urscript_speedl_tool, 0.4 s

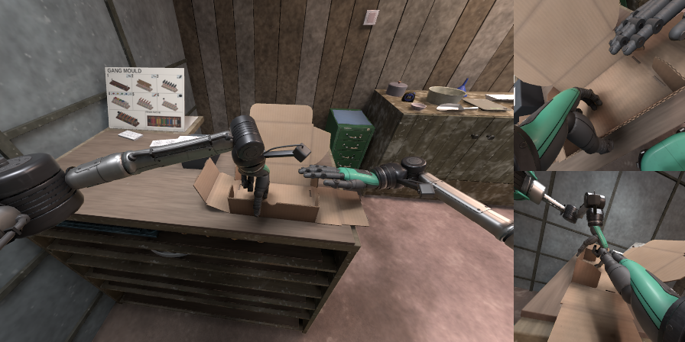R 183 391 349, -63 75 -21, -77 -57 29, 30, tips 55 104 74, 27 144 97, 4 153 102, -18 145 98, -40 127 80. L 3 382 341, -4 96 -29, -15 -29 -95, 69, tips 15 -3 124, 24 -87 124, 6 -86 125, -10 -41 65, -21 -40 58. Base. Head 6 32. Camera 422, -1 63 78, 100 1 0

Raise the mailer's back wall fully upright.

speedl(in_tool([0.049, -0.031, 0.032, 0.00, 0.12, -0.18]), a=5) # right
rq_move(176) # right
set_thumb([0.000, 0.000, 0.000]) # right
set_index([0.000, 0.000, 0.000]) # right
set_middle([0.000, 0.000, 0.000]) # right
set_ring([0.000, 0.002, -0.002]) # right
set_little([-0.002, 0.000, 0.002]) # right
speedl(in_tool([0.000, 0.000, 0.000, 0.00, 0.00, 0.00]), a=5) # left
rq_move(79) # left
set_thumb([0.000, 0.000, 0.000]) # left
set_index([0.000, 0.000, 0.000]) # left
set_middle([0.000, 0.000, 0.000]) # left
set_ring([0.000, 0.000, 0.000]) # left
set_little([0.000, 0.000, 0.000]) # left
set_base([0.000, 0.000, 0.000])
set_head([0.00, 0.00])
